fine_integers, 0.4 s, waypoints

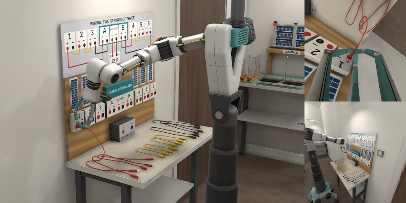R 618 160 971, 30 1 -95, -6 100 -1, 3, tips 0 -12 199, 3 3 198, -6 5 198. Base. Camera -625 1631 1631, 49 -83 -27, -86 -51 0
61751,15960,97140,-849,28330,34,338,0,-1196,19868,327,289,19826,-634,478,19776,0,0,0

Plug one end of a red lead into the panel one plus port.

61679,15892,96992,-717,26136,59,1164,0,-1198,19971,1171,640,19927,-1045,588,19978,7,12,2
